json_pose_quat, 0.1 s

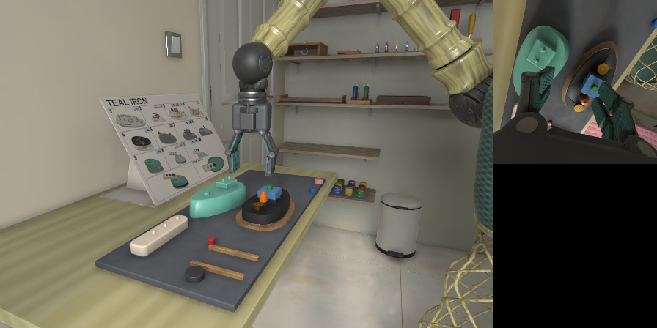R 737 -115 116, 0 0 -100, -92 38 0, 75. Camera 830 581 306, -11 -96 -25, -99 12 0
{"arm": {"position": [0.737, -0.115, 0.116], "rotation": [0.000, -0.556, 0.831, -0.002], "gripper": 0.075}}

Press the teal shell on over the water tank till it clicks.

{"arm": {"position": [0.784, -0.120, 0.112], "rotation": [0.001, -0.489, 0.872, -0.003], "gripper": 0.099}}
